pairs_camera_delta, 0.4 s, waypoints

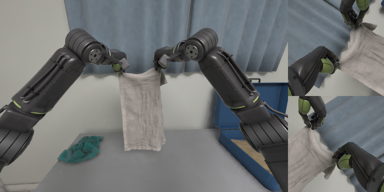R 71 -125 491, -7 45 89, -52 -78 35, 0, tips 17 51 119, 22 57 125, 4 55 124, -13 52 122, -28 54 109. L -107 -110 485, -7 46 88, -42 79 -45, 0, tips 17 -44 122, 21 -60 126, 4 -57 125, -12 -53 122, -28 -55 110. Base. Head -5 18. Camera 1380, 0 -95 -31

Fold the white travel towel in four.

R: position x=-12 y=-8 z=+23 rotation rx=+0.1 ry=+0.0 rz=+0.0 thumb thumb_x=+2 thumb_y=+13 thumb_z=-7 index index_x=-2 index_y=-14 index_z=-6 middle middle_x=+1 middle_y=-5 middle_z=-3 ring ring_x=+0 ring_y=+0 ring_z=+0 little little_x=+0 little_y=+0 little_z=+0 | L: position x=-11 y=-7 z=+22 rotation rx=+0.1 ry=+0.0 rz=+0.0 thumb thumb_x=+2 thumb_y=-20 thumb_z=-10 index index_x=-1 index_y=+16 index_z=-6 middle middle_x=+1 middle_y=+5 middle_z=-2 ring ring_x=+0 ring_y=+0 ring_z=+0 little little_x=+0 little_y=+0 little_z=+0 | base forward=-23 left=-9 turn_left=+0.1
